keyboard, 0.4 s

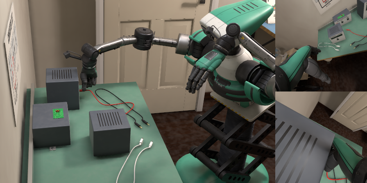R -215 893 1559, -7 91 -41, -8 40 91, 0, tips 15 37 105, 19 55 108, 7 45 63, -11 43 57, -22 42 52. L 265 656 1241, 0 100 0, 84 0 54, 96, tips 15 12 123, 21 -106 124, 4 -106 125, -13 -107 122, -28 -104 102. Base. Camera 1710, 2 49 87, 100 -5 0

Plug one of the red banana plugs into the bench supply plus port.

R> a7 f1 w1
